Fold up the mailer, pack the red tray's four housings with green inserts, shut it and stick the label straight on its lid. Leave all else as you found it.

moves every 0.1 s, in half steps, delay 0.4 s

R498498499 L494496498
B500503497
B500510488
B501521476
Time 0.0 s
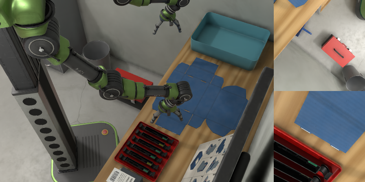C554 R522855463500600500599500514126t500425646i512574647m488574647e459767453 L528829599500600500401500486126t500575645i512426647m488426647e467743577

L496498502 B501531463
B502541453
B503549443
B504555436
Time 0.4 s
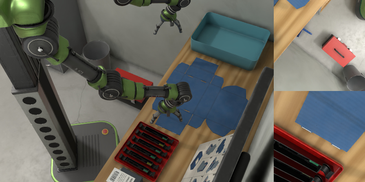C554 R521855462500600500599500512126t500425646i512574647m488574647e459767453 L530829598500600500401500488126t500575645i512426647m488426647e468743577

B504560429
B505563426
B505564424
B505563425
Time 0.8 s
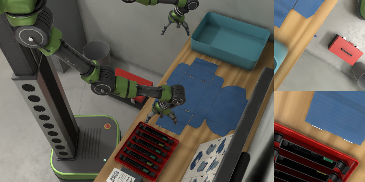C554 R513855461500600500600500498126t500425646i512574647m488574647e452767460 L542829594500600500400500502126t500575645i512426647m488426647e477742582

B505561427
B504557432
B503552439
B502544448
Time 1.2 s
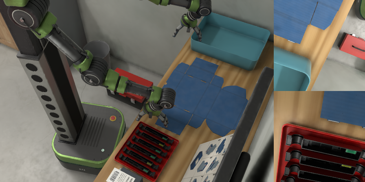C554 R502855460500600500597500476126t500425646i512574647m488574647e442767472 L558829584500600500403500524126t500575645i512426647m488426647e492742586

B502536458
L492496497 B501526469
B501516481
hold
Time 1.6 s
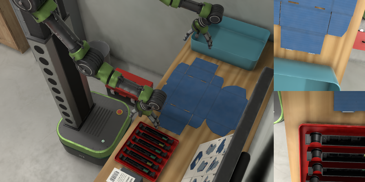C554 R492854462500600500591500458126t500425646i512574647m488574647e435767485 L571829573500600500409500542126t500575645i512426647m488426647e507742586

hold
hold
hold
hold
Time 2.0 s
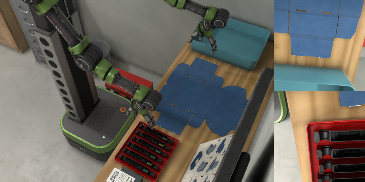C554 R488854463500600500587500451126t500425646i512574647m488574647e432767492 L576829567500600500413500549126t500575645i512426647m488426647e514742586

hold
hold
hold
hold
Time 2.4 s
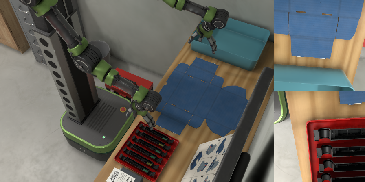C554 R488855462500600500587500451126t500425646i512574647m488574647e432767492 L575829566500600500413500549126t500575645i512426647m488426647e514743586

hold
R527490507518486478500t500502500 L487510476486536500500
R556484514534472458500t500508503i500494502m500494502 L480524455473572501500
R580476521546458437500t500503500i500497500m500497500 L474536436463604501500
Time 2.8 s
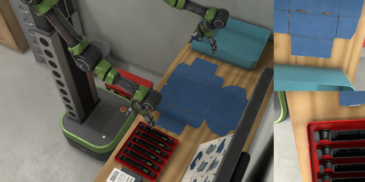C554 R488855463500600500587500451126t500425646i512574647m488574647e432767492 L575829567500600500413500549126t500575645i512426647m488426647e514742586

R589474523544452426500t500508500i500492500m500492500 L471538429462618498500
R589472523536450420500t500508498i500491499m500491499 L471538426465626495500
R589470523528452414500t500503501i500498501m500498501 L470536428470628491500
R588470524517452412500t500515502i500489502m500489502 L471534429475630487500
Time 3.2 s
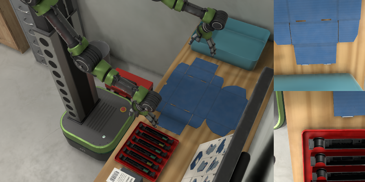C554 R493853464512599510591494458125t500429647i512572647m488572647e432767491 L574832562499600492425504566126t500575645i512426647m488426647e512744585

R588468527509452409500t500504499i500495499m500495499 L472532432481632485500
R587468529496454407500t500507498i500492498m500492498 L472532432486632481500
R587466529487458406500t500505498i500494498m500494498 L471530433492632480500
R581468527478464412500t500502500i500499500m500499500 L471530433497630476500
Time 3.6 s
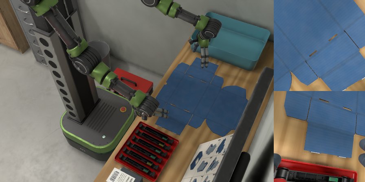C554 R509849468545582536589460478112t500435647i512565648m488565648e431766488 L570838550490597477482521596126t500575645i512426647m488426647e506750583

R575468525474470421500t500515500i500489501m500489501 L472528435502630472500
R560474522474478439500t500502500i500498500m500498500 L471526436507630469500
R548478519479484454500t500514499i500488500m500488500 L470524438511626464500
R530486513486492471500t500496499i500501499m500501499 L472522446512610465500
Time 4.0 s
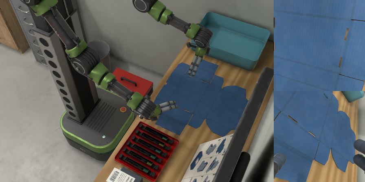C554 R524844472568554550562422499092t500445646i512555647m488555647e430767488 L566843539482596479551527582126t500575645i512426647m488426647e497757580

L476518454512588469500
L484510470508558478500
R499498502498500499500
R499498502
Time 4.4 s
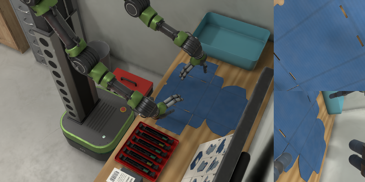C554 R533840475576537553535407515080t500452646i512549647m488549647e429768490 L562847531487599492592515536126t500575645i512426647m488426647e487763579

hold
hold
hold
hold
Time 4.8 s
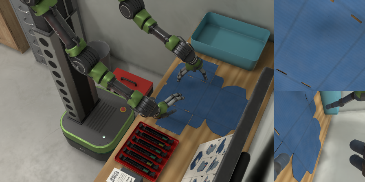C554 R535839475578534553528406519084t500449645i512550646m488550646e429768491 L559849525500600500600500498126t500575645i512426647m488426647e480767580

hold
R496496502 L495498504
hold
R495496504
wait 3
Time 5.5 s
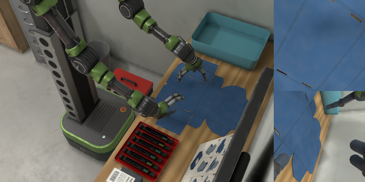C554 R535839476578534553528406519084t500449645i512550646m488550646e429768491 L559850525500600500600500497126t500575645i512426647m488426647e479767580

hold
R499508502e507506497 L499506502e505506496
R499524502e507522497 L499522502e505522496
R499544502e508536496 L499544502e505538496
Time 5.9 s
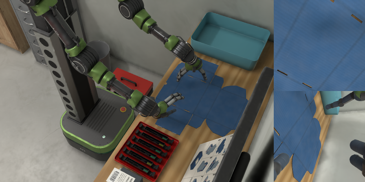C554 R535839476578534553528406519084t500449645i512550646m488550646e428768491 L559850525500600500600500497126t500575645i512426647m488426647e479768580

R499560502e512546494 L499560502e506548495
R499564502e512550494 L499564502e506552495
R499562502e509552494 L499562502e506554495
R499556502e505554496 L498558503e505554496
R497546501e501556498 L496548502e501556498
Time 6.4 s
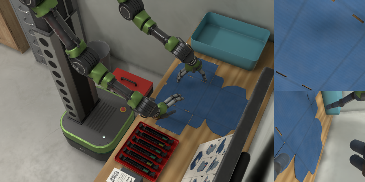C554 R535842476578534553529406519084t500449645i512550646m488550646e429771491 L559853525500600500600500497126t500575645i512426647m488426647e479770580

R497532501e497548501 L496534502e500548500
hold
hold
hold
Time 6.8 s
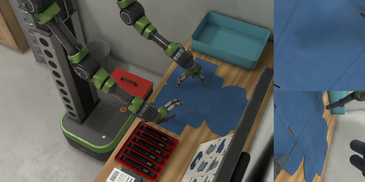C554 R535852476578534553528406519084t500449645i512550646m488550646e429780491 L559863525500600500600500497126t500575645i512426647m488426647e479779580

L499498502
hold
hold
L500510507
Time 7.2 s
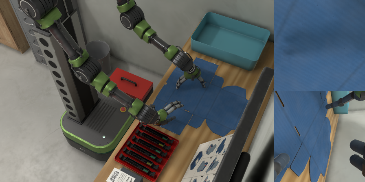C554 R535856476578534553528406519084t500449645i512550646m488550646e428786491 L559867525500600500600500497126t500575645i512426647m488426647e479785580

L504520512
L503526514
L504526512
L502524508
L500524507
L499522504
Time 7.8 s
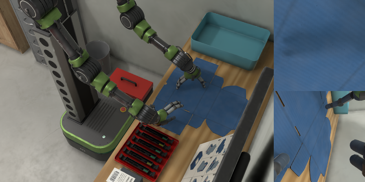C554 R535856476578534553528406519084t500449645i512550646m488550646e429786491 L559868526500600500600500497126t500575645i512426647m488426647e479785580

L498520503
L499514502
hold
hold
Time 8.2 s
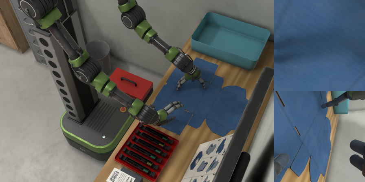C554 R535856476578534553529406519084t500449645i512550646m488550646e429786491 L560873527500600500600500497126t500575645i512426647m488426647e481784580

L496502502
hold
hold
R499500502 L479502510
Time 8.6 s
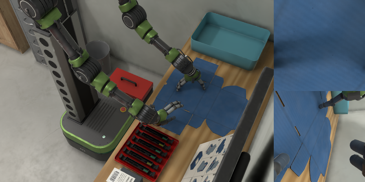C554 R535856476578534553528406519084t500449645i512550646m488550646e429786491 L560875527500600500600500497126t500575645i512426646m488426646e482783579

R499502502 L461502517
R499504502 L441502525i500501500m500501500
R498504503 L428502530
L416502534
R498504503 L408502538t500499501
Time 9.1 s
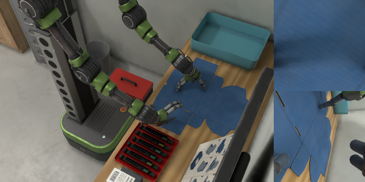C554 R535857476578534553529406519084t500449645i512550646m488550646e429786491 L560875527500600500600500497126t500575645i512426646m488426646e482784579

R499504502 L402502539i500499500m500499500
R499506502 L398502542t500498501
R497504501 L398502542i500499500m500499500
R497506501 L401502541i500499500m500499500
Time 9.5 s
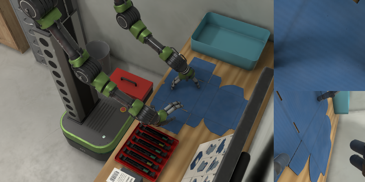C554 R535857476578534553528406519084t500449645i512550646m488550646e429786491 L550875531500600500600500497126t500576645i512427647m488427647e472790586

L407502540
R499506502 L413502535t500498500
L425502531
R498506503 L437502524
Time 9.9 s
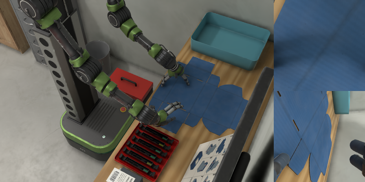C554 R535858476578534553528406519084t500449645i512550646m488550646e430785491 L536875537500600500600500497126t500576646i512426647m488426647e459796596

L458500519
Lt500498501
L489500505
hold
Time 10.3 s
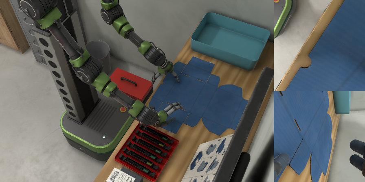C554 R535859476578534553528406519084t500449645i512550646m488550646e430785490 L523875542501600500600499497126t500575645i512426647m488425647e448798605

hold
hold
L526478491
L555460480
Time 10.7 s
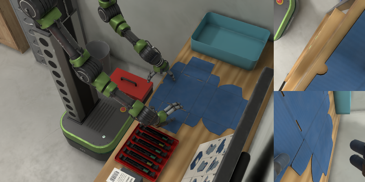C554 R535860476578534553528406519084t500449645i512550646m488550646e431785490 L518876545500600500600500497126t500575645i512426647m488425647e445798609

L593460464
L617474454t500501500
L632488450
L637494449
L628496452
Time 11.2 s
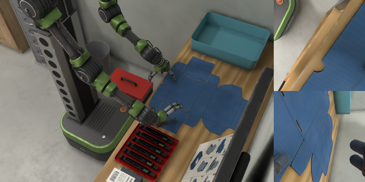C554 R535860476578534553528406519084t500449645i512550646m488550646e431785490 L520873544500600500600500497126t500574646i512426647m488425647e447798607

L613500459
L581510471
L550522484
L523530492
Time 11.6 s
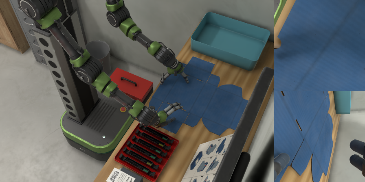C554 R535860476578534553529406519084t500449645i512550646m488550646e431785490 L539871536499600500600501497126t500575646i512426647m488425647e461795594

L507530497
L500520500
L499510502
Li500501500m500501500
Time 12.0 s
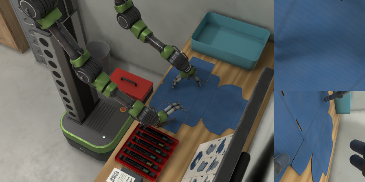C554 R535860476578534553529406519084t500449645i512550646m488550646e430785490 L555872530499600500600501497126t500575646i512426647m488426647e475788584

hold
hold
R500498500 L479506510i500502501m500502501
L459506518
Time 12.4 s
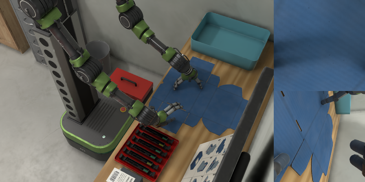C554 R535860476578534553528406519084t500449645i512550646m488550646e430785490 L556875529500600500600500497126t500575646i512425646m488425646e477787582

L434506525
L416506534t500499500
L402506539
L394506544
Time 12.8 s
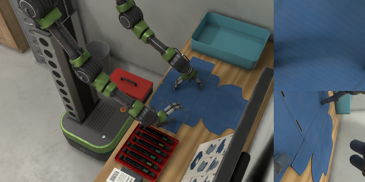C554 R535860476578534553528406519084t500449645i512550646m488550646e431785490 L556875529500600500600500497126t500575646i512425646m488425646e477787582

L392506544t500498501
L392506544
L396506542t500498501
L401506541i500499499m500499499
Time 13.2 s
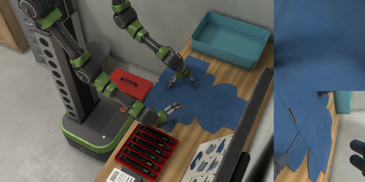C554 R535860476578534553528406519084t500449645i512550646m488550646e430785490 L546875533500600500600500497126t500576645i512427647m488427647e467792589

L413506535i500498499m500498499
L428506530t500497501
L451506522
hold
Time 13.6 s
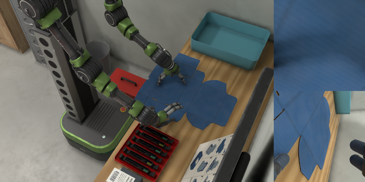C554 R535860476578534553528406519084t500449645i512550646m488550646e431785490 L530875539500600500600500497126t500576645i512427647m488427647e454797600

L484506509m500499500
Lt500497502
Lm500499500
R497498501
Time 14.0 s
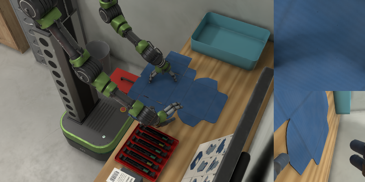C554 R535860476578534553528406519084t500449645i512550646m488550646e431785490 L519876544500600500600500497126t500576645i512426646m488426646e446798608

R499500502
R505510511500498500500 L492506504498500496500i500499500
R511520520 L491506506495500489500
R513522524 L490504508491500484500t500496501
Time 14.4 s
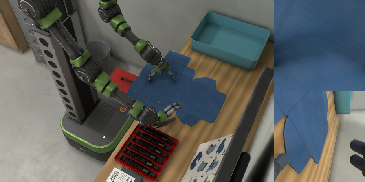C554 R535860476578534553528406519084t500449645i512550646m488550646e431785490 L518876544500600500600500497126t500576645i512426646m488426647e446798609

R511518522 L488504506489500478500
R512510525 L488504506489500478500
R516502533 L488504506489500480500i500500501
R520500545 L491506506493500485500i500501501
